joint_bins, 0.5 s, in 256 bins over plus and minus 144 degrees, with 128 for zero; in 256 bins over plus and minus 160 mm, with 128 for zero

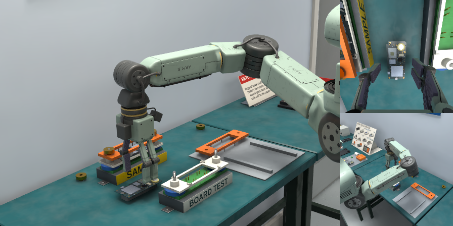R joints 24 107 -88 101 -73 89 166, 668 233 63, 0 0 -100, -100 -1 0, 74. Torso joints 584. Base. Camera -220 976 616, 68 -66 -33, -71 -71 -4

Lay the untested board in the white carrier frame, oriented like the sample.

128 126 126 129 126 126 129 158 128 128 128 128
